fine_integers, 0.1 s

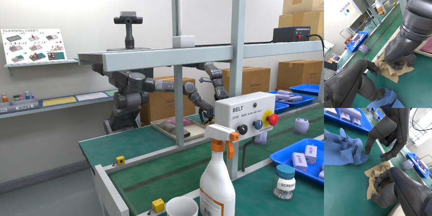R 525 244 15, 1 1 -100, 78 62 1, 13, tips 15 24 124, 24 56 125, 6 48 125, -10 40 66, -21 39 59. L 534 338 73, 0 0 -100, -93 37 0, 42, tips 15 -18 124, 24 -75 125, 6 -75 125, -10 -40 66, -22 -39 59. Base. Camera 1482 -620 461, -83 49 -27, 51 86 -5
52454,24394,1525,13680,28234,145,1289,1491,2428,12443,2364,5634,12523,627,4800,12497,-971,3990,6607,-2086,3940,5927,53371,33813,7288,17578,-26003,1,4181,1471,-1847,12424,2375,-7517,12545,628,-7539,12544,-978,-4021,6600,-2173,-3949,5911,0,0,0

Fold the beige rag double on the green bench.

52475,24345,1152,13674,28211,186,0,1693,4503,11930,2217,4756,12206,519,4185,12090,-972,4038,6360,-2085,3940,5730,53389,33808,7271,17572,-26001,2,4214,1483,-1822,12425,2372,-7524,12542,624,-7575,12540,-981,-4062,6590,-2124,-3966,5866,-1,-4,1
